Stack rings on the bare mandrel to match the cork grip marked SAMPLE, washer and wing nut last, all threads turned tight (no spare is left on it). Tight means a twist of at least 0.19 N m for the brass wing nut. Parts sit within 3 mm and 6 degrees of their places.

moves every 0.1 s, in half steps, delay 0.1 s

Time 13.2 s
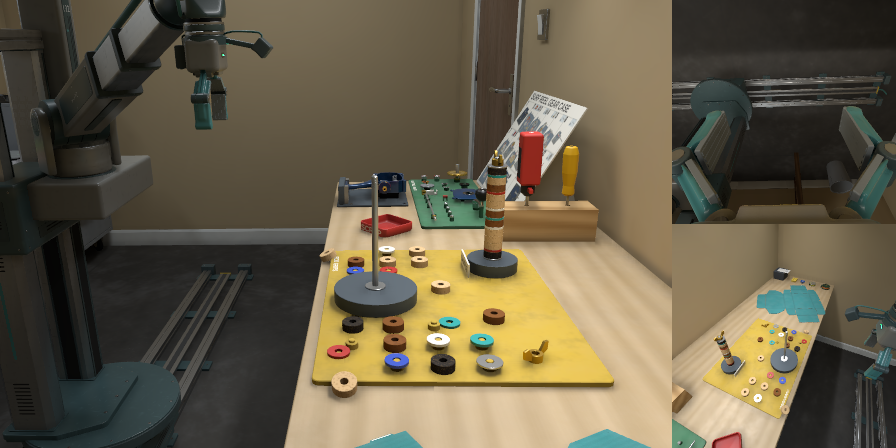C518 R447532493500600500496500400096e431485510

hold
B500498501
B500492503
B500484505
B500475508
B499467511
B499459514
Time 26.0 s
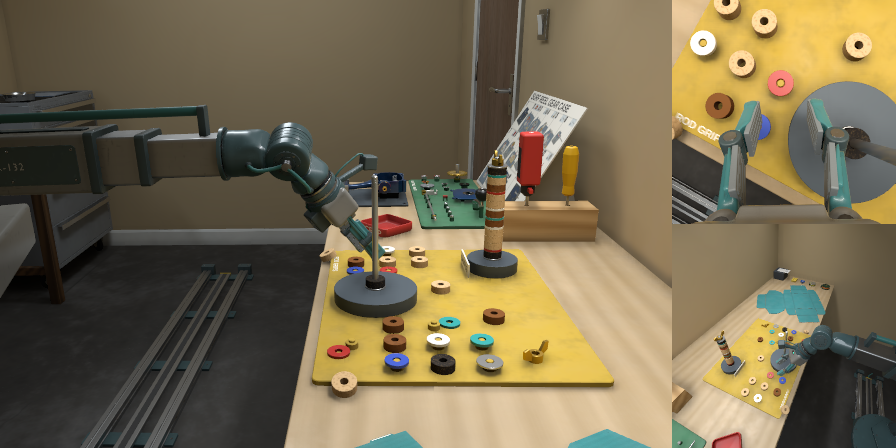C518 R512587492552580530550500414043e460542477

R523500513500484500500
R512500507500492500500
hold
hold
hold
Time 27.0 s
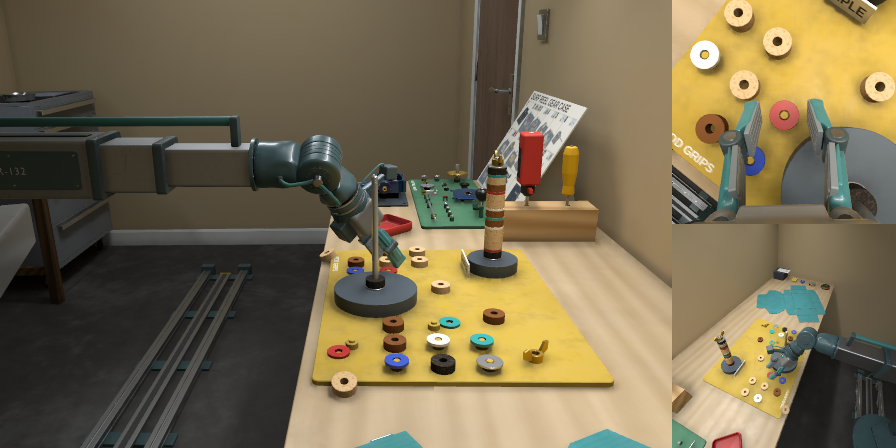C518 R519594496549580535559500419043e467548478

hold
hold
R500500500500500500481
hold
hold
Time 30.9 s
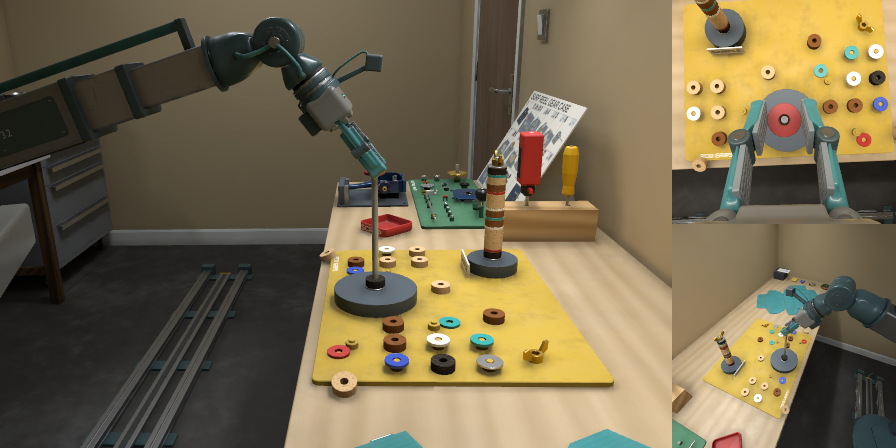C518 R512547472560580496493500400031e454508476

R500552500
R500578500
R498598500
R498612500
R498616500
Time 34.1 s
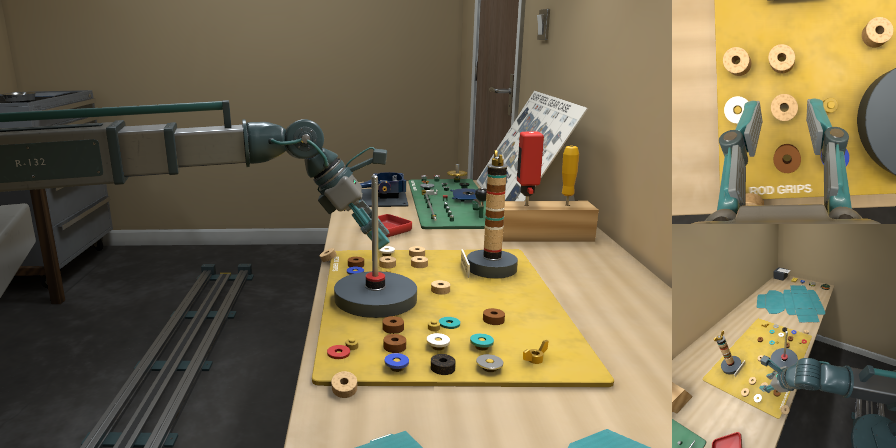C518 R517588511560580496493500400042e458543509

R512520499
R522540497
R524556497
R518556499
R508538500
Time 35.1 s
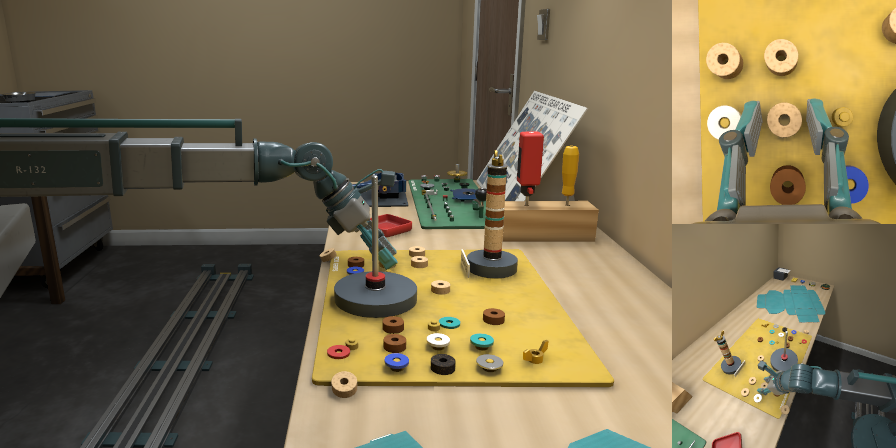C518 R520598511560580496493500400040e462551509

hold
hold
hold
hold
R500500500500500500490
hold
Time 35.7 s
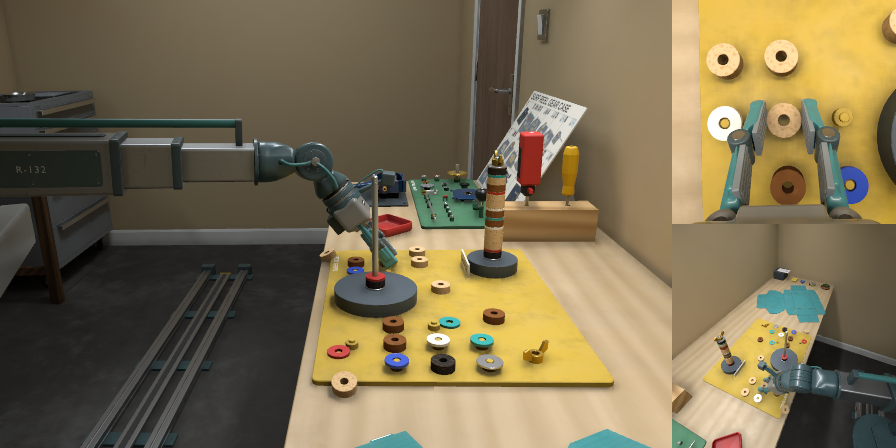C518 R520598511560580496493500400032e462551509

hold
hold
hold
R500482498
R498460496
R499428484
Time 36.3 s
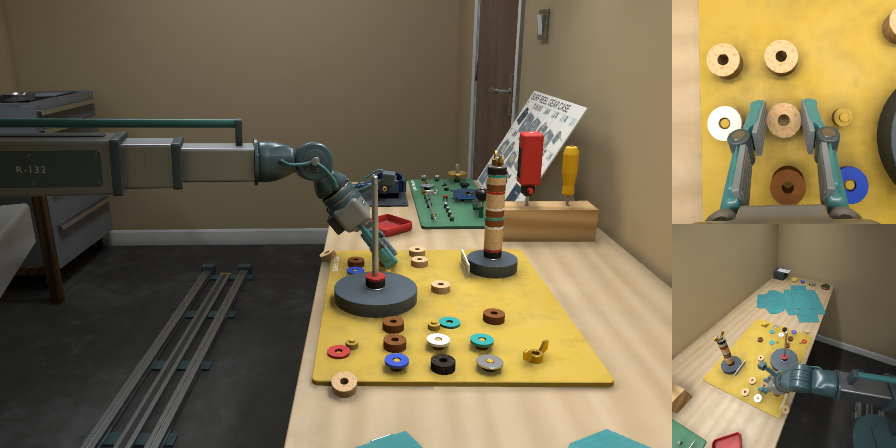C518 R520597510560580496493500400032e462549508

R498406470
R497390456
R495384448
R495382446
R495384444
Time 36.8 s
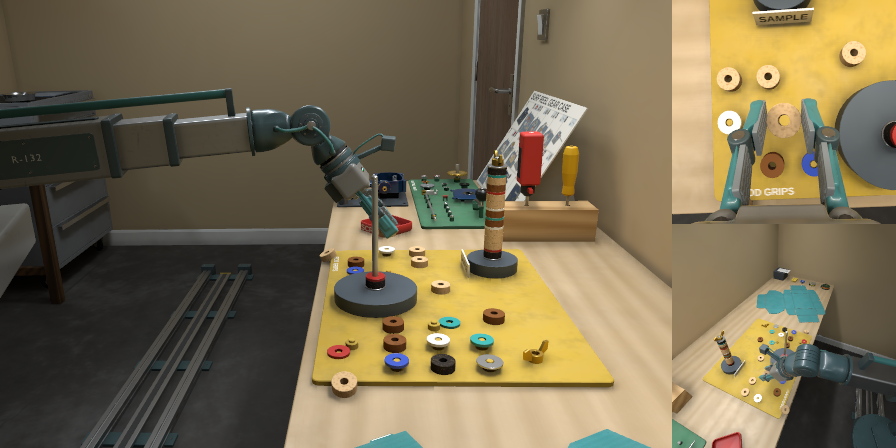C518 R520576503560580496493500400032e461531501

R496384442
R494386440
R490392433
R484402425
R477420412
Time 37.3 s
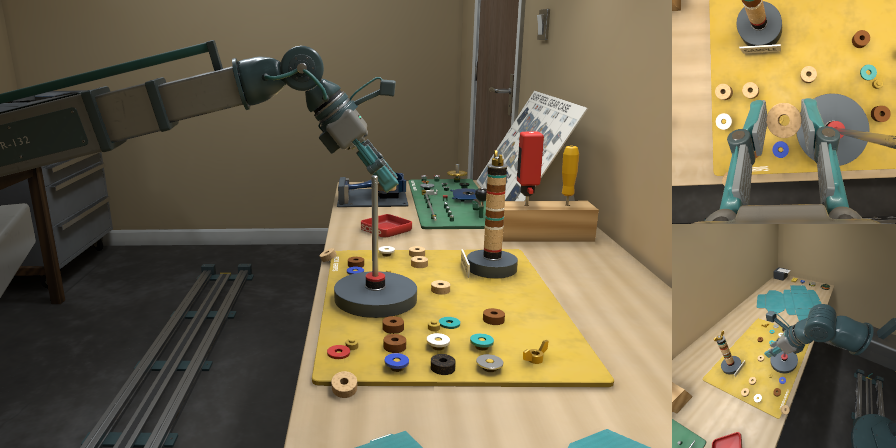C518 R518552490560580496493500400032e459511490

R472442404
R471468414
R476488432
R484498461
hold
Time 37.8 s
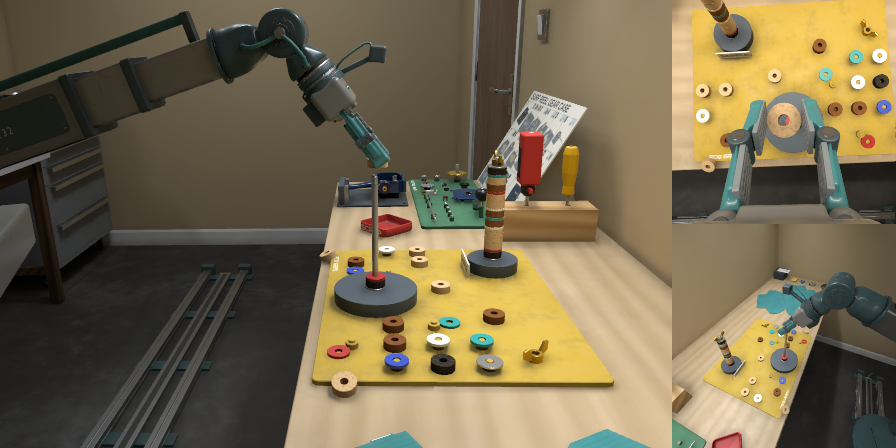C518 R513543473560580496493500400032e454505477

R498500496
hold
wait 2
R500506500502500500500
R500510500504500500500
R500514498
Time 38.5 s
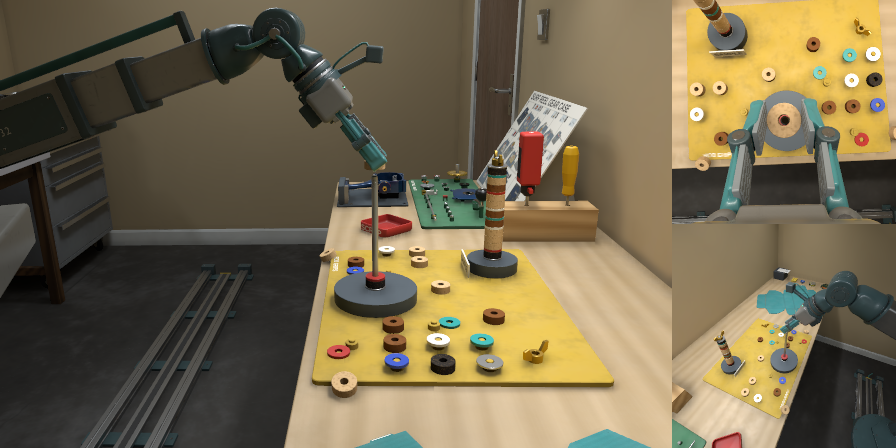C518 R512543472560580497493501400032e454505476

R500516500
R500516500502500500500
R500520500
R500534500
R500552500
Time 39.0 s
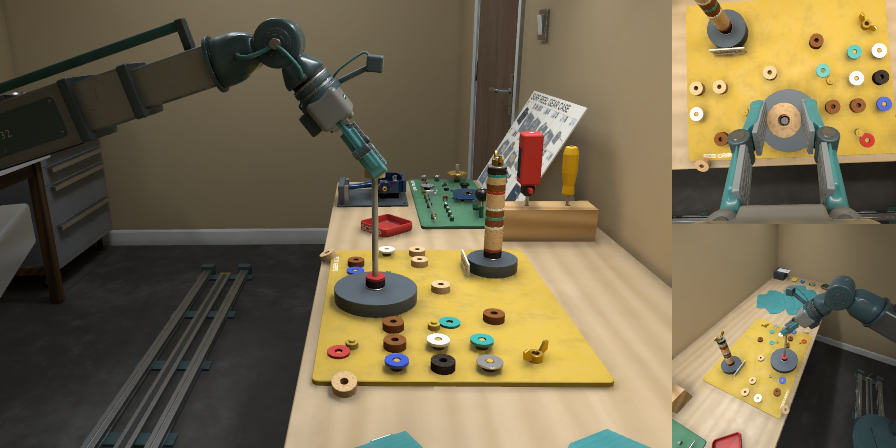C518 R512547472560580498493502400032e454509475

R500578500
R500598500
R500612500
R498616500
R498614500
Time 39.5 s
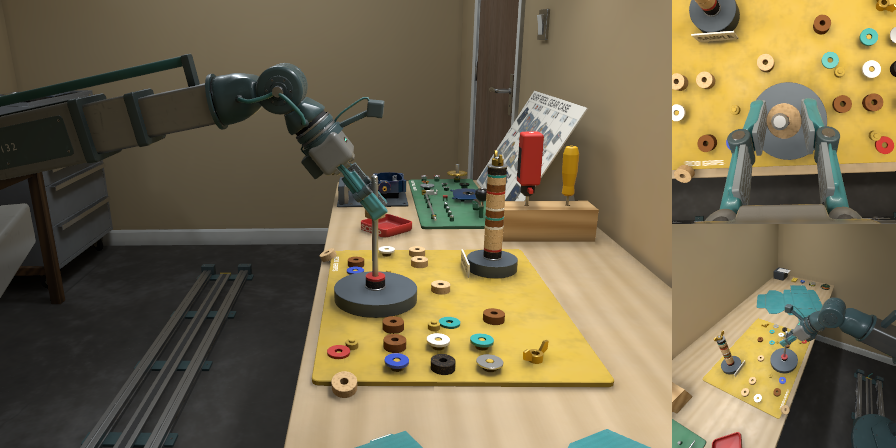C518 R512567472560580498493503400032e454525475

R498612500
R500596500
R500578500
R500548500
R500526500500500500511
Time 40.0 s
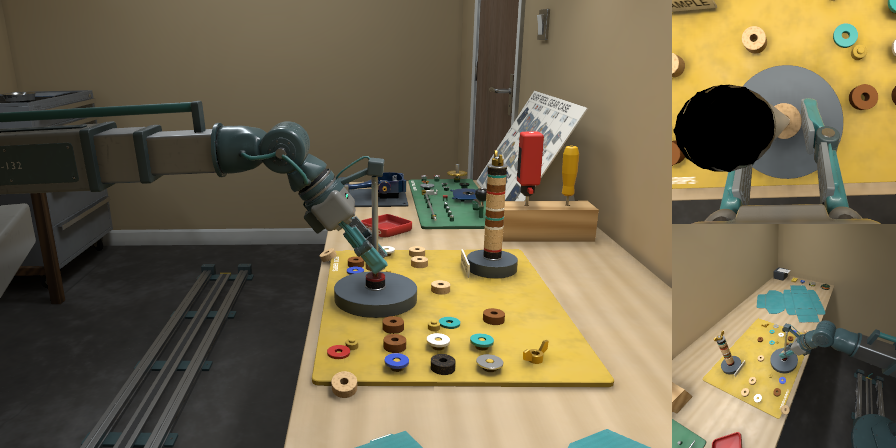C518 R512586472560580498493502400031e453541475

hold
R500502500
hold
hold
hold
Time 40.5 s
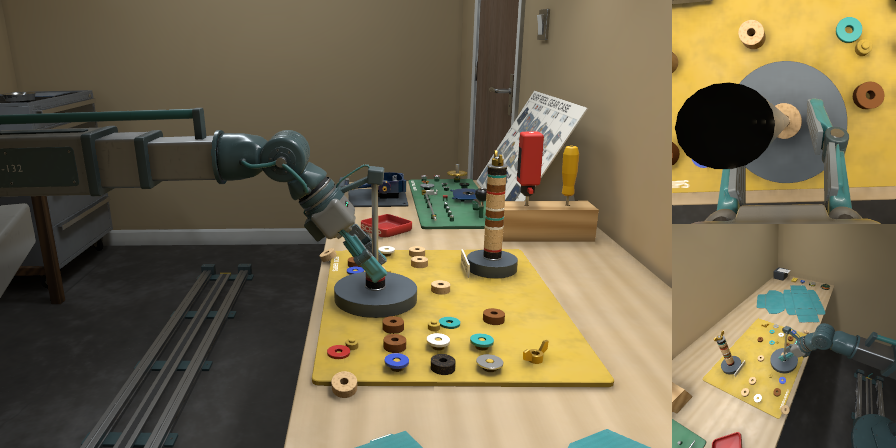C518 R512587472560580498493502400043e453542475

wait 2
R472492502
R447484509
R440476538
R458476572498500500500
R502486600
R541496613
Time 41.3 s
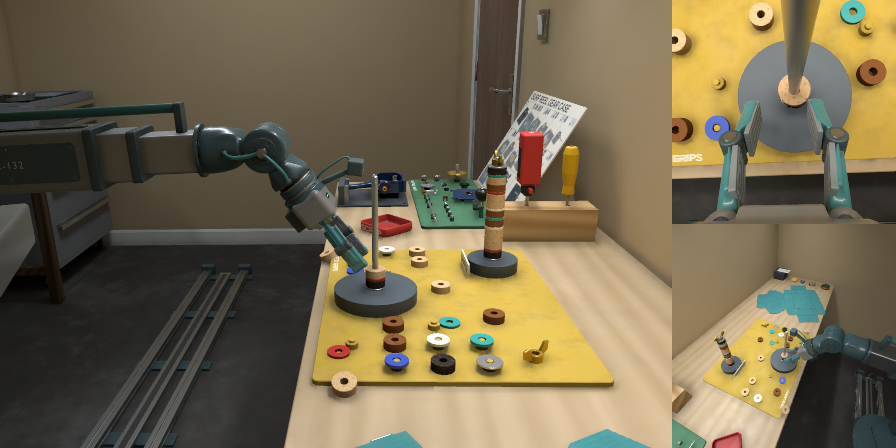C518 R504584479560580497493502400043e445539483

R575506611498500500500
R594514604
R603520594498500500500
R603522584
R590520570
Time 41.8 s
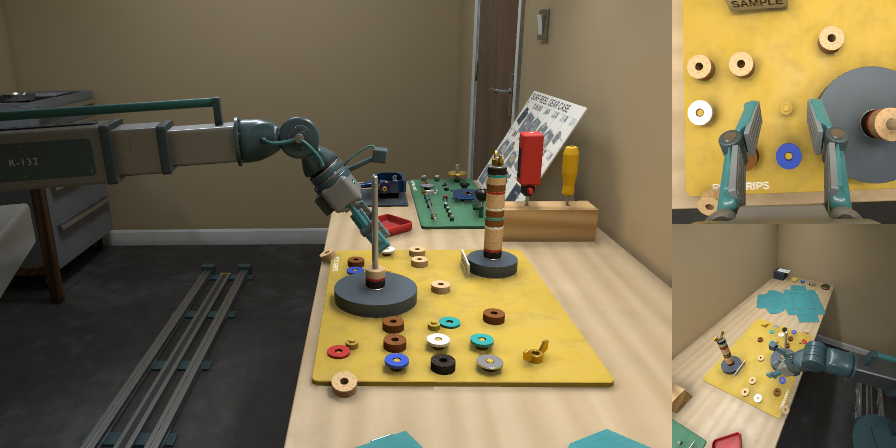C518 R520586501560580496493500400043e463541502

R569514554
R540508532
R519504517
hold
hold
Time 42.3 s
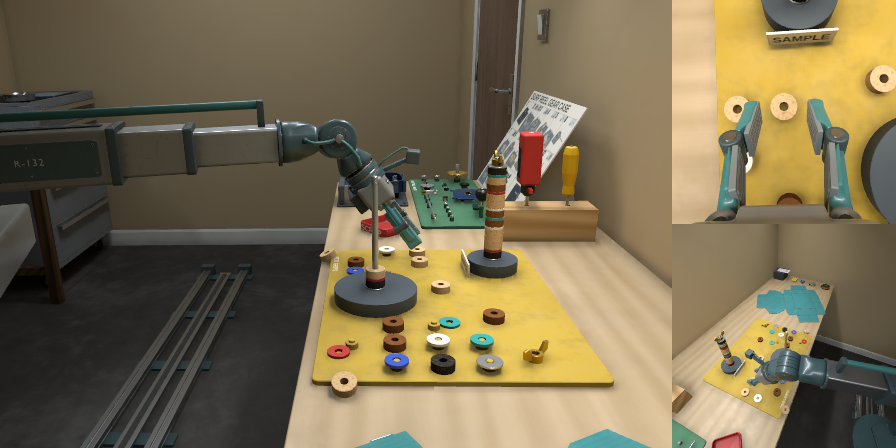C518 R532588510560580496493500400043e473543509

hold
R510520499
R520540497
R524556497
R518556497
R508536498
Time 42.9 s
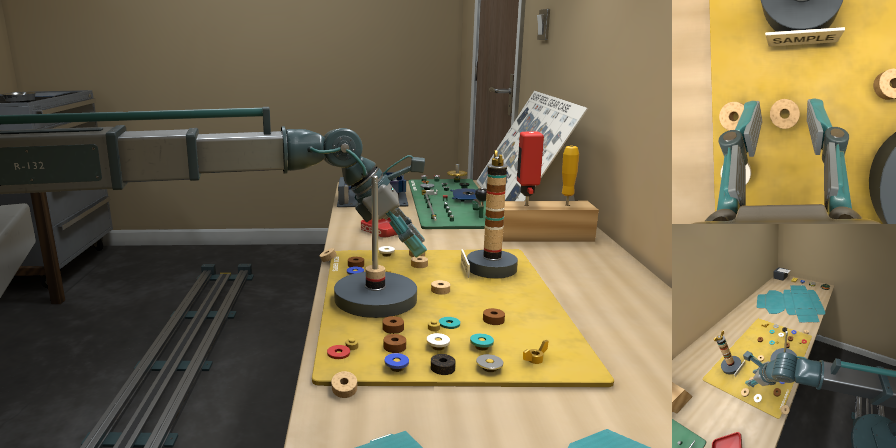C518 R534593510560580496493500400043e475547508

R502520500
hold
R500500500500500500481
hold
hold
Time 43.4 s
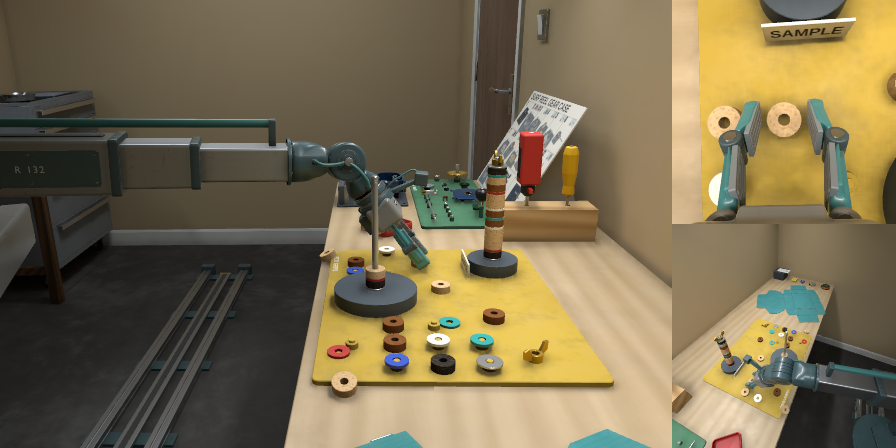C518 R535598510560580496493500400042e476551508

hold
hold
hold
hold
hold
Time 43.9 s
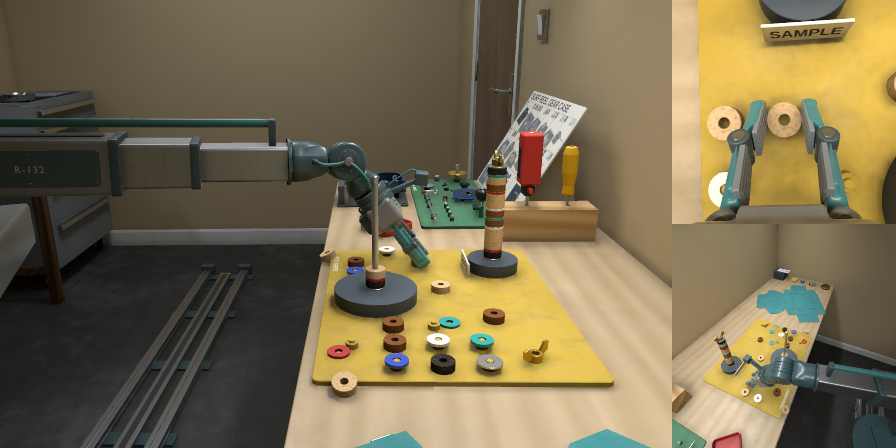C518 R535598510560580496493500400032e476551508

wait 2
R500480500
R498458496
R491428481
R482410465
R473396450
R469392442
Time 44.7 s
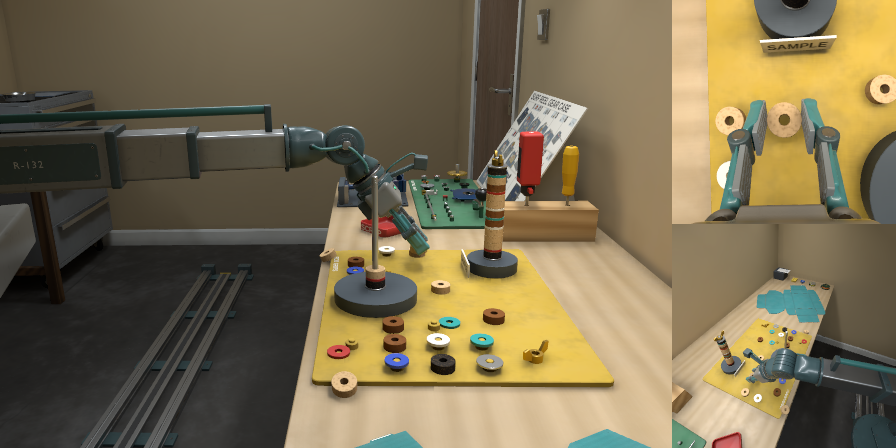C518 R534586506560580496493500400032e474539504

R468390436
R468390436
R468390436
R466390436
R464394432
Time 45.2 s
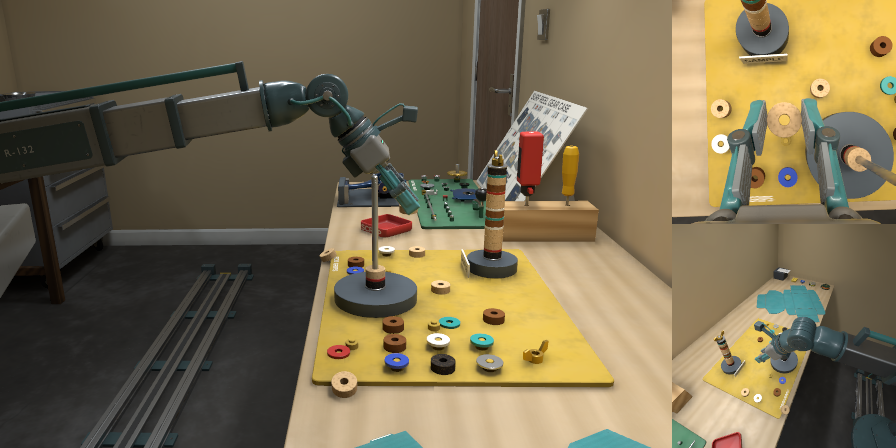C518 R527563493560580496493501400032e467520493

R458400427
R451414423
R445432421
R446458431
R455480445
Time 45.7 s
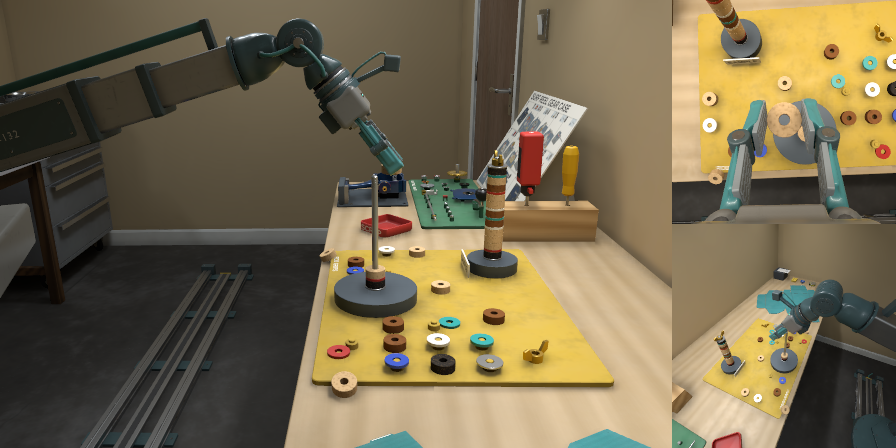C518 R517544478560580496493501400032e458505479

R472496468
hold
hold
hold
R500504502498500500500
R500510500496500500500
